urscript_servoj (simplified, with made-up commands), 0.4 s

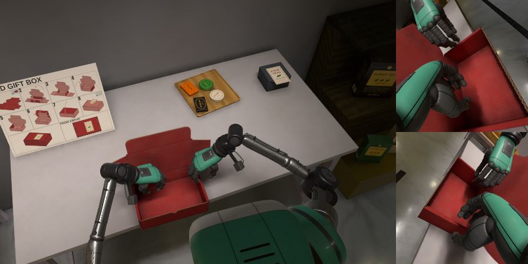R joints 47 55 -27 114 87 -81 -29, 470 -183 112, -1 0 -100, 36 93 -1, 35, tips 15 24 124, 21 71 126, 4 77 129, -12 70 122, -27 71 109. L joints 73 21 -53 81 86 -83 -52, 540 -7 104, 5 -2 -100, 16 99 -1, 23, tips 16 -30 123, 21 -68 125, 4 -69 125, -12 -70 122, -27 -73 109. Torso joints 189. Base. Camera -18 216 1174, 50 -37 -78, -59 -81 1
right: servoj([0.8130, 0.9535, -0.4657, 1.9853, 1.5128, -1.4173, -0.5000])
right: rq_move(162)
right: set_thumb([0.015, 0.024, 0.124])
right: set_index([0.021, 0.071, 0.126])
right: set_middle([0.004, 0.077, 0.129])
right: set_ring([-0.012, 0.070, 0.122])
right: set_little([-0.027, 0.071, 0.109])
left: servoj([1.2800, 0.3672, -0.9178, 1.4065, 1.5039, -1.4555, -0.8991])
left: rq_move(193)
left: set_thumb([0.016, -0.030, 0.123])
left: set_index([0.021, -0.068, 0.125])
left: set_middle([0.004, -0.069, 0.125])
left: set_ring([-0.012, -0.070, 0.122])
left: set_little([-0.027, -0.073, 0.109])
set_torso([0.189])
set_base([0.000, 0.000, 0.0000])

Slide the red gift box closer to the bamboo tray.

right: servoj([0.8308, 0.9125, -0.5000, 1.9500, 1.4648, -1.4031, -0.4863])
right: rq_move(172)
right: set_index([0.021, 0.070, 0.125])
right: set_middle([0.004, 0.070, 0.125])
right: set_ring([-0.012, 0.069, 0.121])
left: servoj([1.3467, 0.4089, -0.8956, 1.2557, 1.6215, -1.5996, -1.0892])
left: rq_move(178)
left: set_thumb([0.015, -0.025, 0.125])
left: set_index([0.021, -0.069, 0.126])
left: set_little([-0.027, -0.072, 0.109])
set_base([0.000, 0.000, -0.0002])
